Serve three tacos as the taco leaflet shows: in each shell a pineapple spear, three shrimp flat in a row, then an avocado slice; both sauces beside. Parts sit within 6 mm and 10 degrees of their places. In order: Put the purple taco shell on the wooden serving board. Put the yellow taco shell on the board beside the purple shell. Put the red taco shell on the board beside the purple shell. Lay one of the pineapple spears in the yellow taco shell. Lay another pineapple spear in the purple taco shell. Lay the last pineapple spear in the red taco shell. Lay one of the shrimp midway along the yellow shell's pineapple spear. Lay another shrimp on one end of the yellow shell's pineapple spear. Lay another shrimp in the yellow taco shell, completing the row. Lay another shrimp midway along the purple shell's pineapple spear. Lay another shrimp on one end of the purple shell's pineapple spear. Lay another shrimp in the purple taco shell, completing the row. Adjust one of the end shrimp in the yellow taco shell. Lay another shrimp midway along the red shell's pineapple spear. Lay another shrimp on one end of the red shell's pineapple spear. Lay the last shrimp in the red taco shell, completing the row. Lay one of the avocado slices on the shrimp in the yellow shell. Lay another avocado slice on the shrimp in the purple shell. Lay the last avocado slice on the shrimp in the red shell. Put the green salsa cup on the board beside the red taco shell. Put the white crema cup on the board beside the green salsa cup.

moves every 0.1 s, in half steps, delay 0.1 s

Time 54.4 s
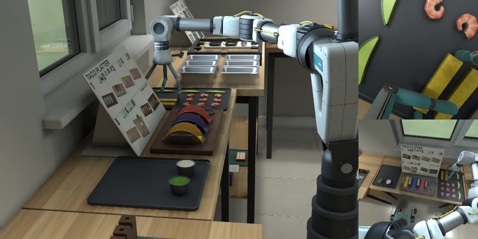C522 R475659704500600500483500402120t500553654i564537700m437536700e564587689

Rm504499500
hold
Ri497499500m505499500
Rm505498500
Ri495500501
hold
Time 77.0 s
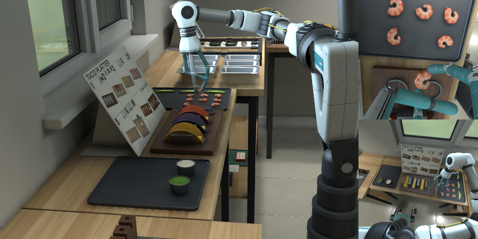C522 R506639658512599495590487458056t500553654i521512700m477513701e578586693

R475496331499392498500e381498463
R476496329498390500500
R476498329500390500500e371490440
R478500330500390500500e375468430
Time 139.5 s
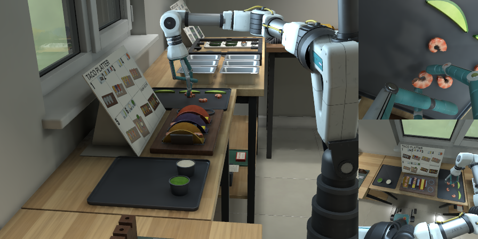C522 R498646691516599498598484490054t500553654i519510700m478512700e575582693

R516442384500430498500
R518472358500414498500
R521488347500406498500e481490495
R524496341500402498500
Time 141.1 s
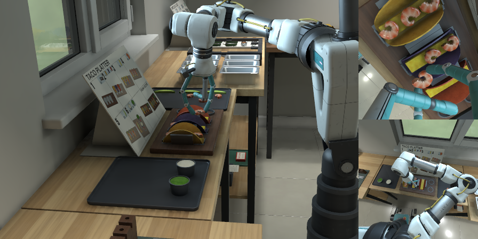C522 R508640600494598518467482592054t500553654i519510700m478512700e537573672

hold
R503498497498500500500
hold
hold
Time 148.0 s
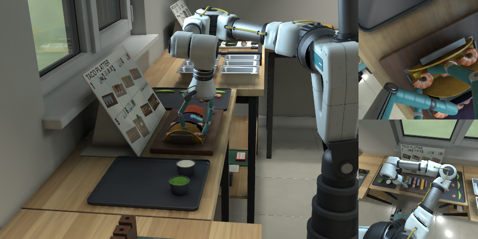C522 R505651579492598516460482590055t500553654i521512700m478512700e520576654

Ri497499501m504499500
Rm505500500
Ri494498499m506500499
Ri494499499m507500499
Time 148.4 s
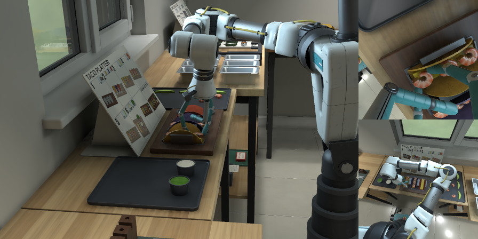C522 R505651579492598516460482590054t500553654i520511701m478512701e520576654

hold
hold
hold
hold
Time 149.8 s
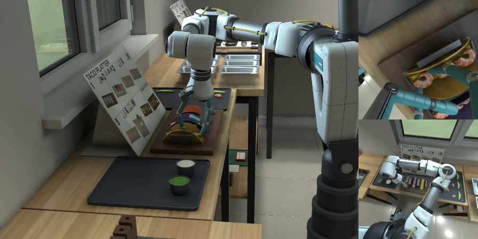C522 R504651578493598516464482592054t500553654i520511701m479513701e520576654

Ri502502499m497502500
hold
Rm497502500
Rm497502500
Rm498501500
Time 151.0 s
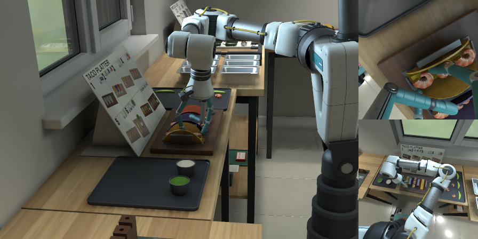C522 R504649578493598516464482592060t500553654i522513700m473515700e520574654

R502436499
R503454505502502500500
R504476515
R508492545500506500500
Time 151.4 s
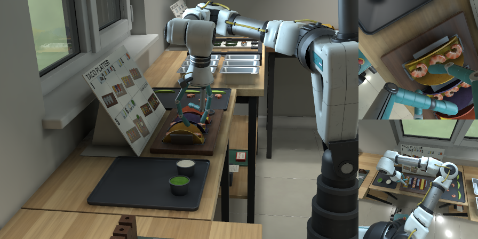C522 R504640579493598517465482592060t500553654i522513700m473515700e521571654

R510496579500508500500
R512498618498514500500e592514605
R514498644498516500500e619516620
R515498658498518500500e637522620
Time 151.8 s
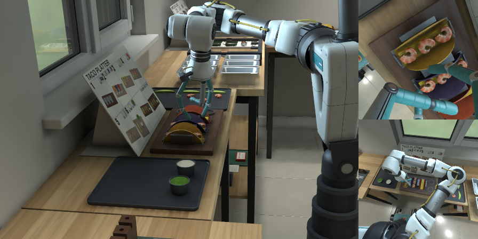C522 R505639594494598516470483594060t500553654i522513700m473515700e535572670

R515496664500518498500e646526610
R517500665500518498500e648530592
R517506665500518498500e652530578
R517514665500518500500
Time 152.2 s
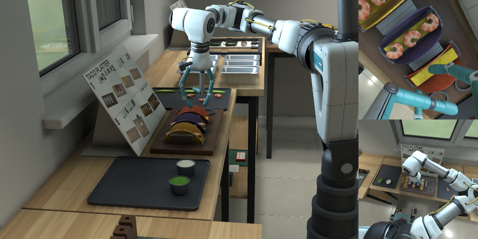C522 R508640623497599515480484597060t500553654i522513700m473516700e560577687

R515520664500518500500
R515528664500518500500
R515532664500518500500
R517534665500518500500
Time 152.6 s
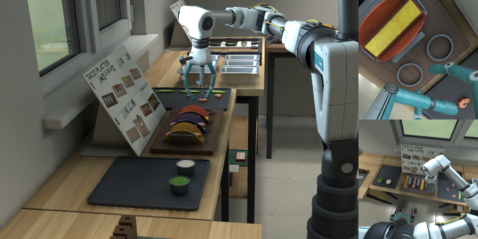C522 R511644652498599514491486599060t500553654i522513700m473516700e584583695

R516534660502518500500
R516532644502516500500
R512528620502514500500
R509522582
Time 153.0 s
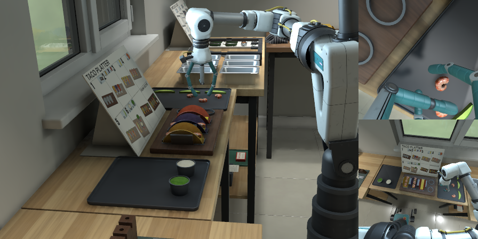C522 R514650679500599514501486599060t500553654i522513700m473516700e599586696

R507514549
R504506519502502500500
hold
hold
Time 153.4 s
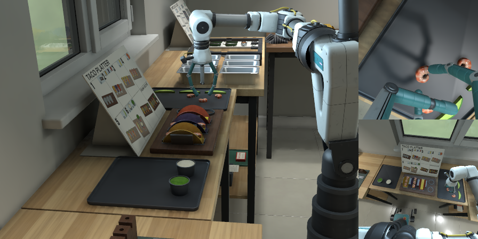C522 R515653688501599514504486599060t500553654i522513700m473516700e601586696

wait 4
R501496496
hold
hold
hold
R502496499i507504500m498501500
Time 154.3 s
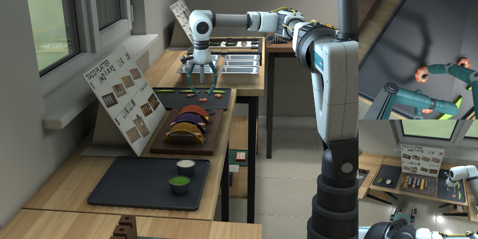C522 R514653687501599515504485599060t500553654i522513700m473516700e601586696

hold
hold
hold
hold
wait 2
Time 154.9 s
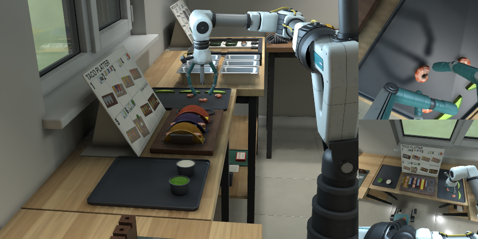C522 R514653688501599514504485599067t500553654i529517700m472516700e601586696

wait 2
R502506499500498502500
R502516499500496502500
R502526499
R502526499500496500500
R502522499
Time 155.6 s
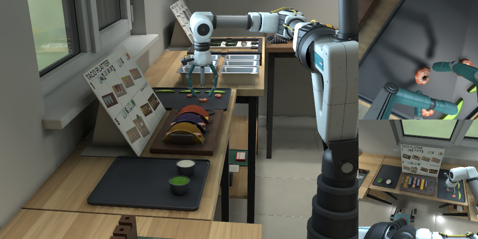C522 R514656688500599514503486599067t500553654i529517700m472516700e602586696

R502514499
hold
hold
R501498496
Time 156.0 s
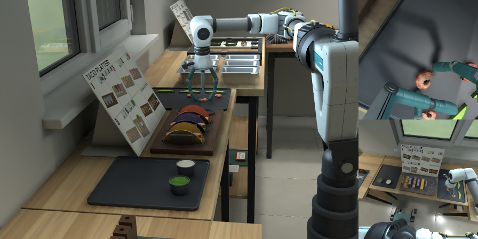C522 R515659688500599514502486599067t500553654i529517700m472516700e602586696

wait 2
Ri496498500m503498500
hold
Ri496498500m503498500
Ri496497500m504498500
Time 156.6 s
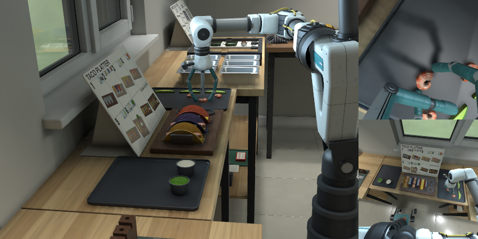C522 R514659688500599514502486599062t500553654i526515700m474515700e602586696

Ri496497500
Ri496497500m504498500
Ri495498499m504498500
Ri494498499
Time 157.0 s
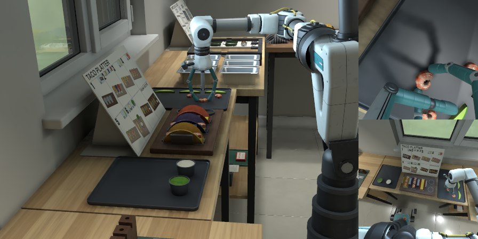C522 R514659688500599514502486599058t500553654i523512700m477513700e602586696

Rm505498499
Ri494499499m506498499
Ri493499499
hold
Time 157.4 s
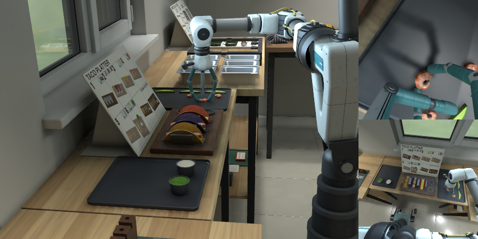C522 R514659688500599514502486599056t500553654i521512700m477512700e602586696

Ri493500499m505499499
hold
R502486499
R503468497
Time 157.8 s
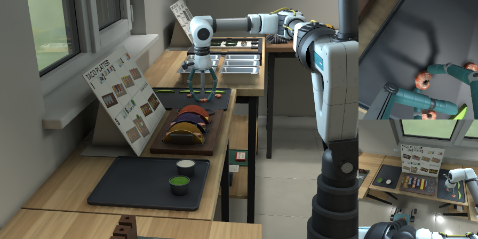C522 R514659688500599514502486599056t500553654i521512700m477512700e602586696

R499440487
R495414468500502500500
R488406439500504500500
R482414405500506500500
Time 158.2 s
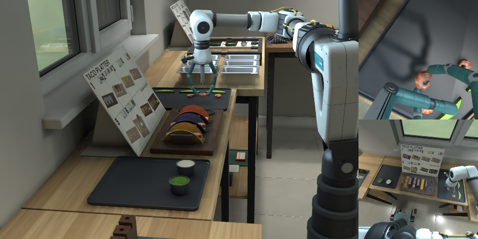C522 R514649685500599514502486599056t500553654i521513700m477512700e599585696

R477438377500506500500
R473466358500508498500
R472486351500508498500
R471496347500508500500e394472480
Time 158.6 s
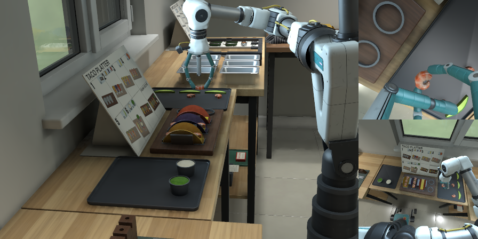C522 R509639664500599514507486599056t500553654i521513700m477512700e583583694

R471498347500508500500
R471496349500508500500
R473498358498508500500
R477500375498508500500
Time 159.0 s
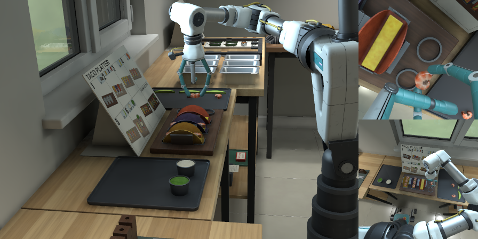C522 R504639638501599515511485598056t500553654i521513700m477512700e562578688

R484500404e428486464
R490500438e458490477
R495498468
hold
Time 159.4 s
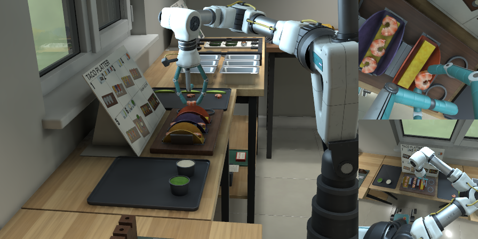C522 R500639623502599515514485598056t500553654i521513700m477512700e551576683

hold
R503496497500502502500
hold
hold
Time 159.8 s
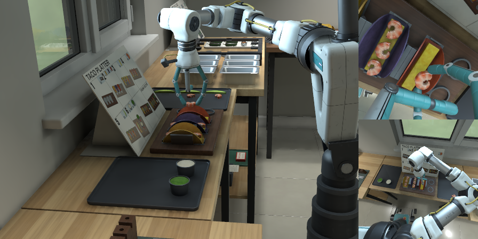C522 R500639622502599514515486598056t500553654i521513700m477512700e551576683

hold
R502508499500498500500
R502520499
R502536499
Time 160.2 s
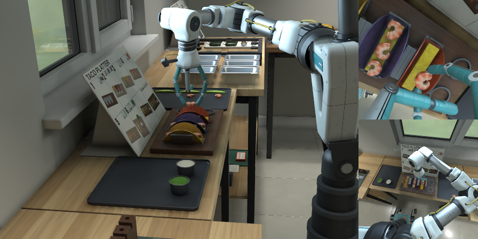C522 R500640622501599514515486598056t500553654i521513700m477512700e551577683

R502544499
R502544499
R502536499
R502526499
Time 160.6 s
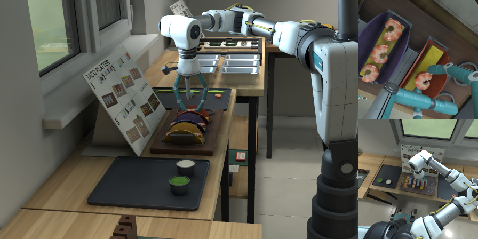C522 R500648622502599514514486598056t500553654i521513700m477512700e551580683

R500514498500500500500
hold
hold
R503500497
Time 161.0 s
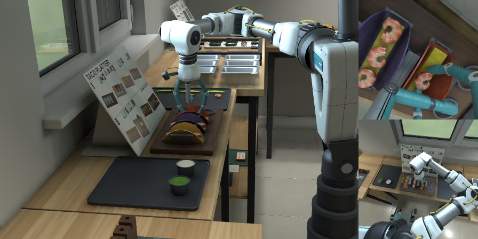C522 R500650622502599514514486598056t500553654i521513700m477512700e551580683

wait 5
R502498499
hold
hold
Ri503502500m497502500
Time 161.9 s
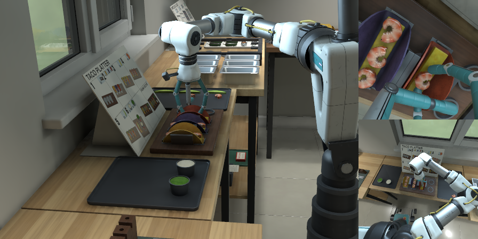C522 R500651622502599514514486598056t500553654i521513700m477512700e551580683

R502496499
Rm497502500
Ri503502500m497502500
hold
Ri502501499m498502499
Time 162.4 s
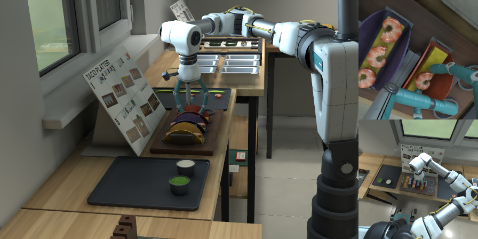C522 R501651622502599514514486598064t500553654i525516700m472515700e551580683

Ri502500499
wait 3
R502476499
R502456499
R500438498
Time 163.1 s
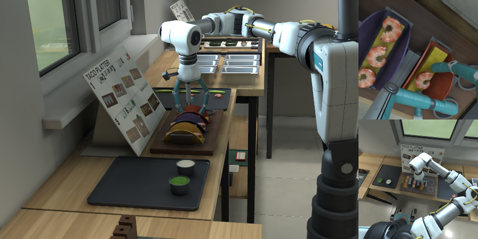C522 R501649622502599514514486598065t500553654i527516699m471516699e552580683

R500438498
R501454502500506500500
R503476513500514498500
R502492542500534500500
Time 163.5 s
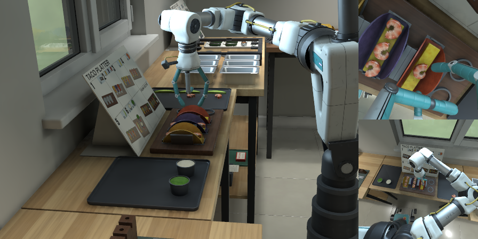C522 R500640623502599514516486598065t500553654i527516699m471516699e552577683

R498498574502556500500
R498500611502582500500e566508533
R498504633502600499500e576508535
R499510648502612499500
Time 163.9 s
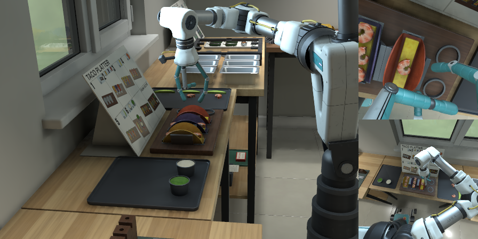C522 R500640636507599513549486586065t500553654i527516699m471516699e561578688

R499516654502616499500
R501522657502618499500
R501526657502618499500
R501528657502618500500
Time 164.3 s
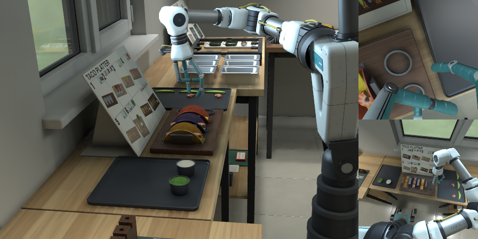C522 R501643663515599504593484534065t500553654i527516699m471516699e573582692

R503530657502618500500
R503530657502618499500
R504530653502614499500
R504526637502602499500
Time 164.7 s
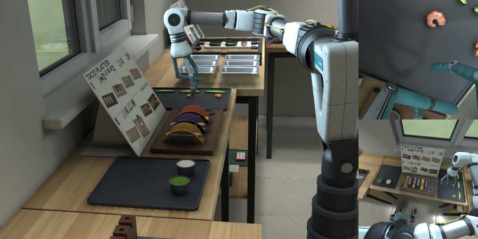C522 R501649690516598493592483464065t500553654i527516699m471516699e579584694

R503522614502586500500
R502514577502560500500
R502510544502534500500
R502504517504516501500
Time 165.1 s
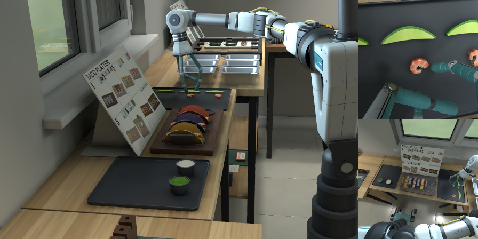C522 R501653708512598486564482426065t500553654i527516699m471516699e579585694

hold
R502496499
hold
hold
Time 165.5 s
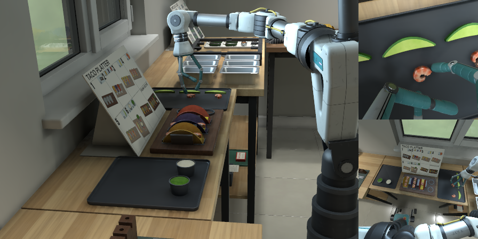C522 R501654710511599487561483423065t500553654i527516699m471516699e579585694

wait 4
R503496497
hold
hold
R503506497
R503514497
R505522497498502500500
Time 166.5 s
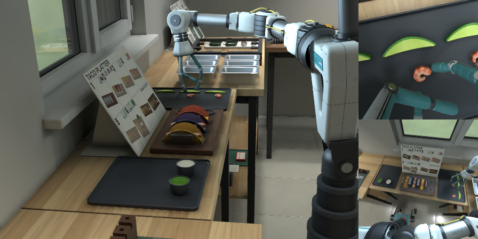C522 R501654710511599487561483423065t500553654i527516699m471516699e580586694

R505522497
R502518499
R502512499
hold
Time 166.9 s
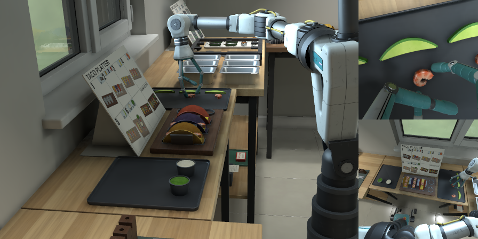C522 R501658710511598486560482422065t500553654i527516699m471516699e579586694

hold
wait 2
Ri497499501m503499501
hold
Ri497498501
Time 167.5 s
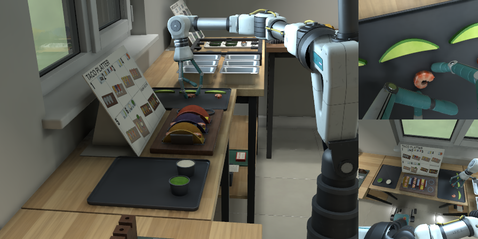C522 R501659710511598486560482422064t500553654i526515700m472516700e580586694

Ri496497500m504498500
Ri496497500m504498500
Ri495497499m504498500
Ri495498499m504497500
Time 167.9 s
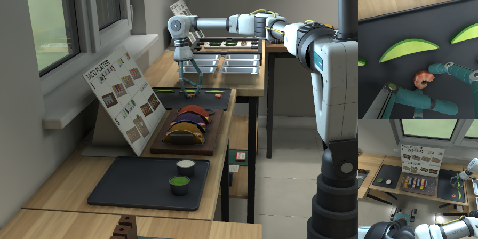C522 R501659710511598486560482422057t500553654i521512700m477514700e580586694

Ri495498499m504497499
Ri495498499m505497499
Ri494498499m506498499
Rm507499499
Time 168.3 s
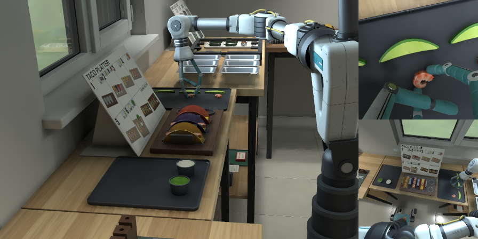C522 R501659710511598486560482422054t500553654i520510700m477512700e580586694

Ri493500499m507500499
hold
hold
R501478494e496490499
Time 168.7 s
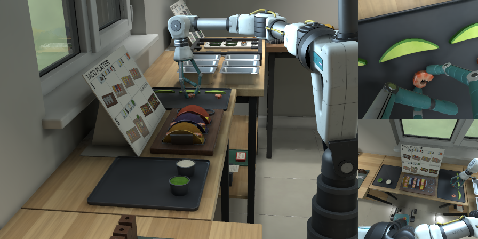C522 R501659710511598486560482422054t500553654i519511700m478512700e580586694

R502454492
R499422477
R498406456500504500500
R493408420500508500500
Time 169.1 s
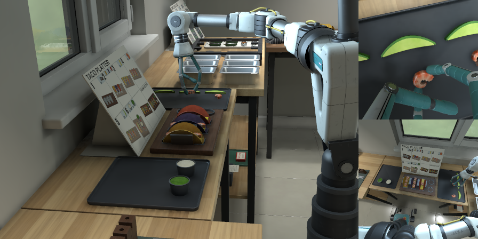C522 R501651708511598486560482422054t500553654i519511700m478512701e580584694

R490424388500512500500
R488452365500512500500
R485476352500514500500
R484492346498514500500
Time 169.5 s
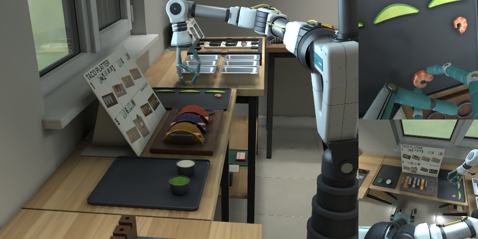C522 R498639689509599486555483418054t500553654i519511700m478512701e580582694

R485498344498516500500
R485500344498516500500e465496491
R485498344498516500500e457488490
R484498346498514500500e448490483
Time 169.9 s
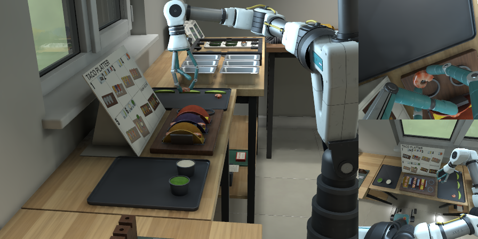C522 R495639663508599485547483413054t500553654i519511700m478512701e574582692

R485498350498514500500e445494482
R488500363498512500500e443496480
R491500385498512500500e451500482
R493498420e470498489
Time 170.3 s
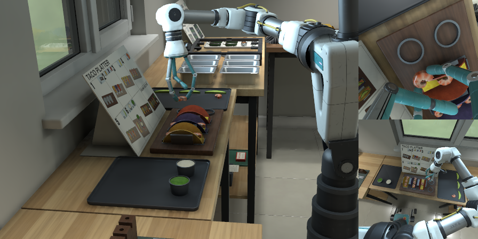C522 R492640638507599485540483410054t500553654i519511700m478512701e563580689

R497498454498504501500
R501498480
hold
hold
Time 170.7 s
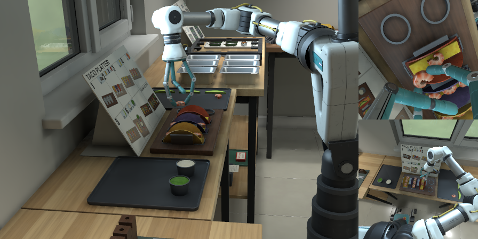C522 R491640630506598484538483409054t500553654i519511700m478512701e561580688

hold
hold
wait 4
R500508498500502500500
R500520500
